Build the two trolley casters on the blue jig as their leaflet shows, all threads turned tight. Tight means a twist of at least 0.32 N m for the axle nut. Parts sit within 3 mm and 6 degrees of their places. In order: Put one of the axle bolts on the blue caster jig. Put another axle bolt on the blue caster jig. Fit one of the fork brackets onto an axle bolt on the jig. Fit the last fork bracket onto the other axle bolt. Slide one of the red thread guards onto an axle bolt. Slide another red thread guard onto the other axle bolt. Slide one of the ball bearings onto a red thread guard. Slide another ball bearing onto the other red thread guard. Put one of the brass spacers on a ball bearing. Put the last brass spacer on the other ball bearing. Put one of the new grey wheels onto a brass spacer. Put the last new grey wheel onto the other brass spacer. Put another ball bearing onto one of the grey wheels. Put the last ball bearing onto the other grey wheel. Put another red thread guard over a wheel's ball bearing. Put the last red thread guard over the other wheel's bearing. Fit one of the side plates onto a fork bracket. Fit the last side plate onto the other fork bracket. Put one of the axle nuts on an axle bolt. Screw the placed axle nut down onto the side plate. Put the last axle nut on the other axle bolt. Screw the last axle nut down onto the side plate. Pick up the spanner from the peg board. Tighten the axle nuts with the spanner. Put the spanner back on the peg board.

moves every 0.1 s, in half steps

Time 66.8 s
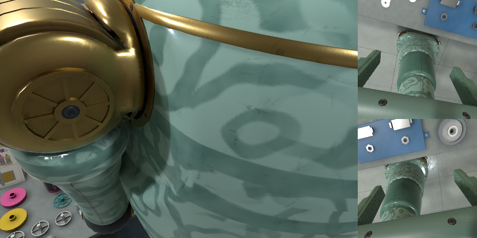C535 R522664421500600500582500557110e571597370 L470654379500600500582500557110e480596307

hold
Le479500498
Le448498495
L500498500e428494495
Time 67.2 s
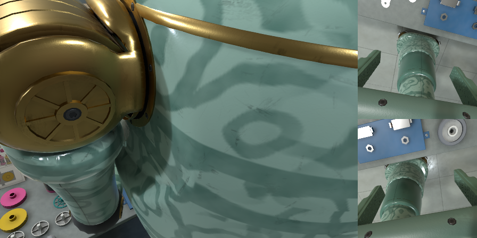C535 R522664421500600500582500557110e571597370 L470654379499600500582500557110e475596306

Le422488499
Le420484505
Le422478510
Le422472515
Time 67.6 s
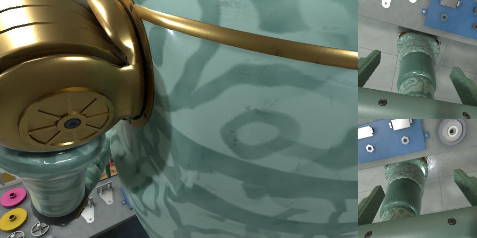C535 R522664421500600500582500557110e571597370 L470654379499600500582500557110e458593307

L503500499e426466521
Le431460525
Le437456530
Le443454532
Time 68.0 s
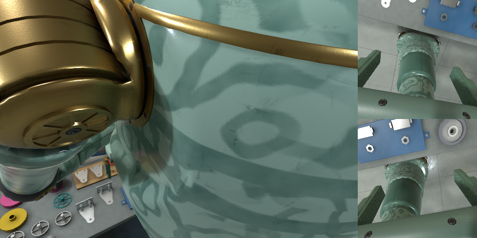C535 R522664421500600500582500557110e571597370 L470654379499600501582500557110e444585313

Le449452537
L503498499e455448539
L501498498499500497500e462446543
Le468444545
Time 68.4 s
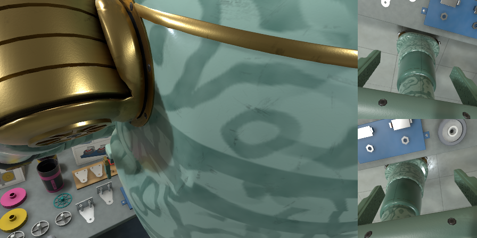C535 R522664421500600500582500557110e571597370 L470654379499600500582500557110e434574321

R500498500e514500513 Le479458534
Re533496536
Re543492551
Re543486557
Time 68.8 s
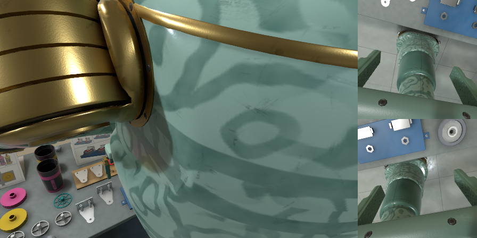C535 R522664421501600500582499557110e576596376 L470654379500600500582500557110e431568325

Re539482560
Re534478562
R499498502e530474563
R499498502e523470564
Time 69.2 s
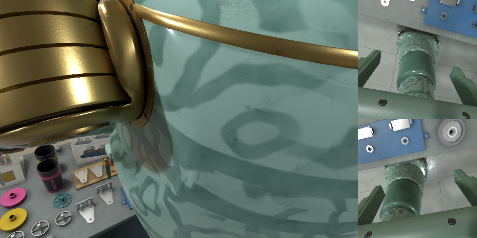C535 R522664421501600500582499557110e584591390 L470654379500600500582500557110e431569325

Re517466562
Re514464560
Re508462558
Re502460557
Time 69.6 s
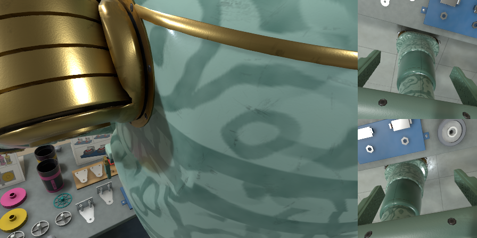C535 R522664421501600500582499557110e586584402 L470654379500600500582500557110e431569325

Re497458553
Re492458549
R499498502e487456547
R499498502500500500500e482456542 L501500498
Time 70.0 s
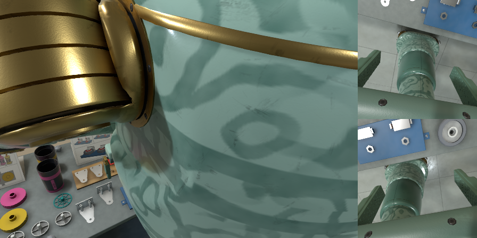C535 R522664421500600500582500557110e584575413 L470654379500600500582500557110e431569325

R500498500e479456539
R498490499e482458536 L498492499
R496472500e495466526 L496472500
R492450499e507470520 L492448503
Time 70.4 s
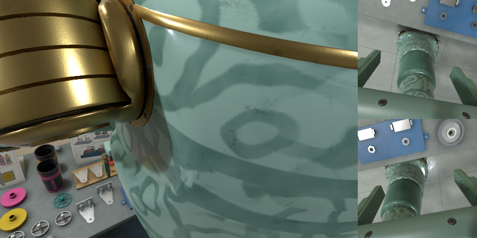C535 R521660421500600500582500557110e581567420 L469650379500600500582500557110e430567325

R488424497 L489424506
R486408498500500500500 L487408505
R485398500 L482398506
R483396499 L482396506
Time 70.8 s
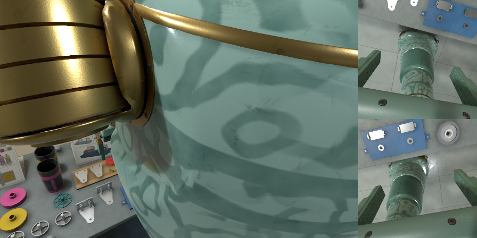C535 R518640421500600500582500557110e584558426 L466630381500600501582499557110e423558325

R483394499 L482394506
R483394499 L482394506
R481394498 L484392506
R481394498 L484394506
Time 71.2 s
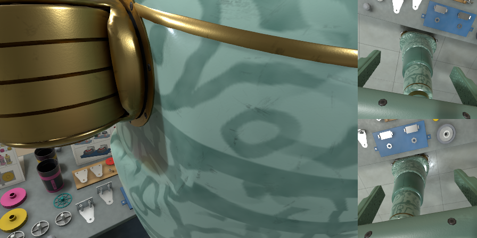C535 R514617421500600500582500557110e584547431 L462607382500600501582499557110e416544326

R483392499 L484392506
R484394497 L483394508497502501500
R483394499 L483392508
R483392499 L484392506
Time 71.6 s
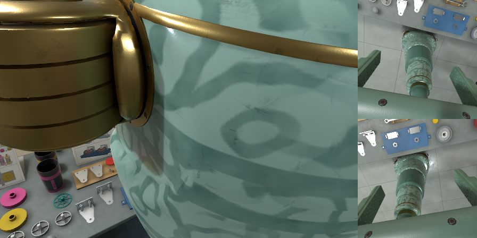C535 R511594421500600500582500557110e581534434 L459583384500600500583500556110e413527327

R481394498 L482394506
R482394497 L482392506
R482392497 L482392506e501436494
R483392499e484420497 L484392506
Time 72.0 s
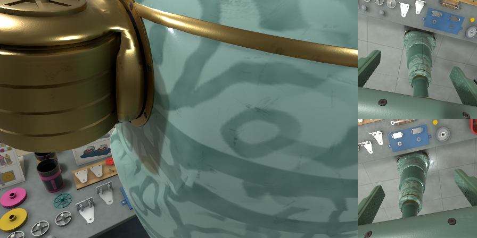C535 R507571421500600500582500557110e578519436 L455560385500600500583500556110e412512326

R483394499500502500500 L483394508
R484396497 L484396506
R484392497 L484400506
R484396497 L487412505
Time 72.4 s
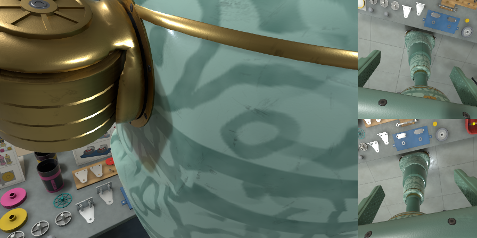C535 R503548421500600500583500556110e574502433 L452538386500600500582500557110e415497325

R486400498 L490432502
R486412498 L495456502
R489434500 L497480501
R494458499
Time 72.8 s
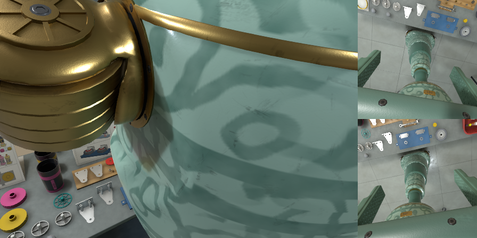C535 R500531421500600500583500556110e571489429 L451530387500600500583500556110e417490324

R498482499
R500496500
hold
hold
B501497500
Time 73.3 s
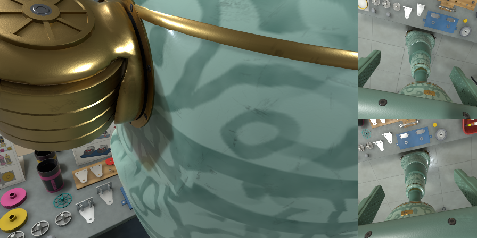C535 R500530421500600500583500556110e570488428 L451530387500600500583500556110e417490324

B504488499
B508475498
B510466498
B510467498
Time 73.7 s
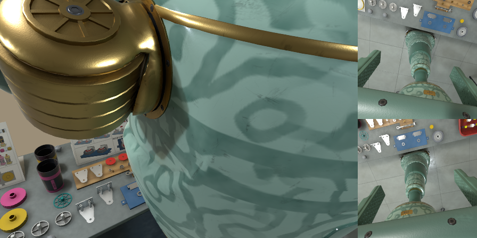C535 R506530427501600501583499556110e577488436 L456530394500600500583500556110e424490332

B507476498
hold
hold
hold
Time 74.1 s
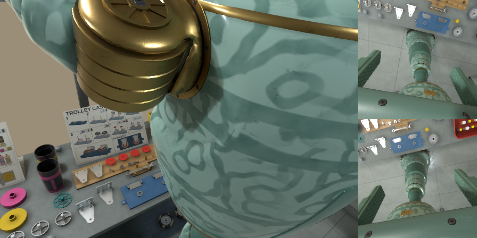C535 R512530435500600500583500556110e582488441 L462530401499600499583501556110e428490338

hold
hold
hold
hold
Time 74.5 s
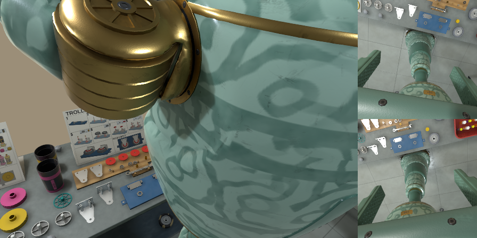C535 R511530434500600500583500556110e581488440 L462530401500600500583500556110e428490338

hold
hold
hold
hold
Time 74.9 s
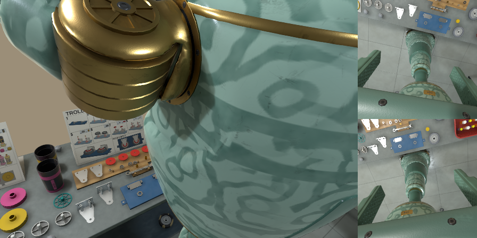C535 R510530433500600501583499556110e581488440 L460530399500600500583500556110e428490337

R506504507 L507504505
R507512505e503502497 L507510505e503500497
R502518501e505506493 L502516501e506502496
R498520495e502512494 L498522495e506510496
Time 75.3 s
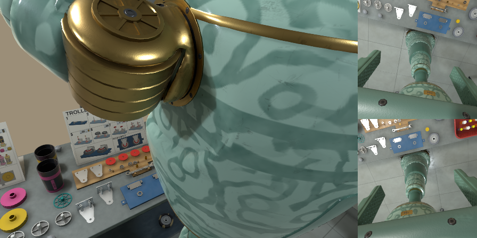C535 R512533434500600500583500556110e582489440 L462532401500600500583501556110e428491337

R496526494e502520494 L498528495e504518495
R499534497e502526496 L499534497e503526497
R504540502e503532497 L502542501e502530496
R504546502e503534499 L503546503e502534496
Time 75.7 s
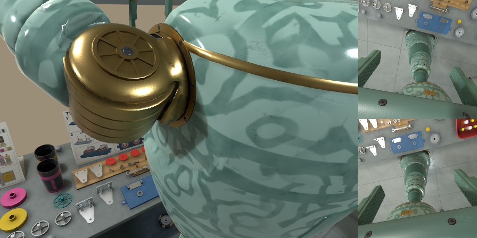C535 R511540433500600500583500556110e582494439 L461540400500600500583500556110e429496336

R502550501e503538499 L502548501e501536498
R501546498e501538498 L501544498e501536498
R499542497e501538498 L500542496e501538498
R499538497e501536498 L499540497e501536498
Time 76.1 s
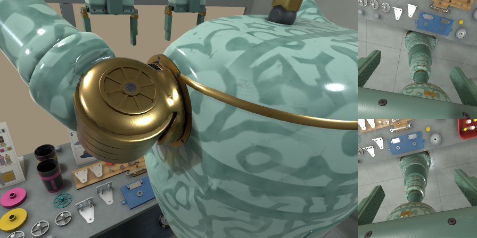C535 R511550434500600500583500556110e583502439 L461550400500600500583500556110e429504336

R500538500e501534498 L500538500e501534498
R502536501e501534498 L502536501e503534499
R503538499e501536498 L503538499e503536499
R501540498e501538498 L501540498e501538498
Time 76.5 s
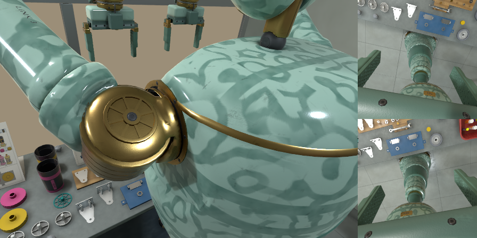C535 R511559434500600500583500556110e583510438 L461559400500600500583500556110e429512335

R499544497e500540500 L499544497e500538500
R500542500e500538500 L500542500e500538500
R500538500e500536500 L500538500e502536501
R500536500e501536498 L502536501e502536501
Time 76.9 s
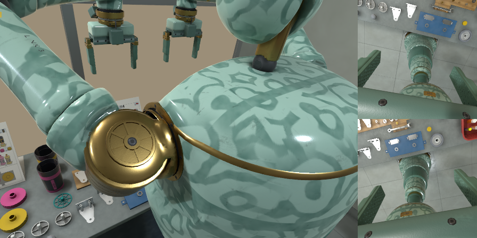C535 R511568434500600500583500556110e583518438 L461568400500600500583500556110e429520335

R501540498e500538500 L503540499e500538500
R501540498e500538500 L501540498e500536500
R500540500e500538500 L499540497e500536500
R500540500e500538500 L501540498e500538500
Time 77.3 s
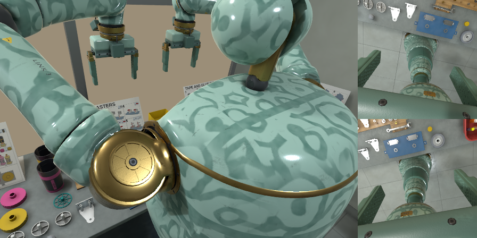C535 R511577434500600500583500556110e583527438 L461577400500600500583500556110e429528335

R501540498e500538500 L500540500e500538500
R503538499e500538500 L500538500e500536500
R502542501e499540502 L501540498e499538502
R500542500e499538502 L501540498e499538502
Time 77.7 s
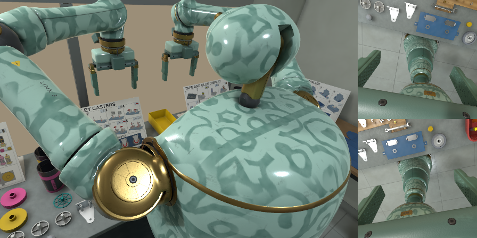C535 R511586434500600500583500556110e583535439 L461586400500600500583500556110e429537335

R501538498e500536500 L500540500e499538502
R501536498e500536500 L500538500e499538502
R500540500e499540502 L501540498e499538502
R500544500e498542504 L501544498e499540502
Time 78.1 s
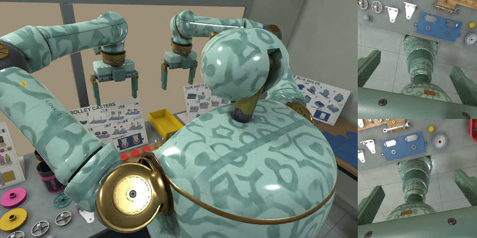C535 R511595434500600500583500556110e583544439 L461595400500600500583500556110e429545335

R500544500e498542504 L500544500e497540503
R500540500e499538502 L500540500e498538504
R501538498e499536502 L500538500e499538502
R501540498e499538502 L501540498e497538501
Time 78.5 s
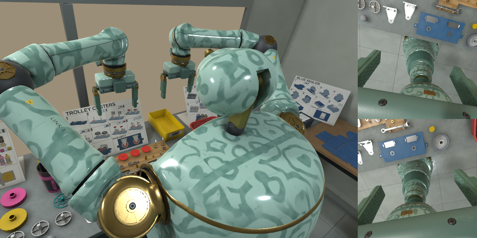C535 R511604434500600500583500556110e583552439 L461604400500600500583500556110e428554336

R500542500e500540504 L501542498e497540503
R500540500e500538504 L500540500e497538503
R500538500e500536504 L500536500e498536504
R503538499e500536504 L501536498e497534501
